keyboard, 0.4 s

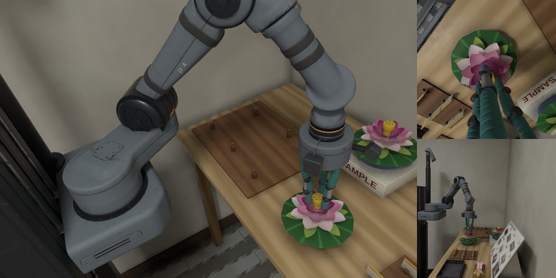R 169 587 466, 0 100 1, -42 -1 91, 27. Base. Camera 699, -10 62 78, 99 15 0

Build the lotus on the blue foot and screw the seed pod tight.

> e34 x27
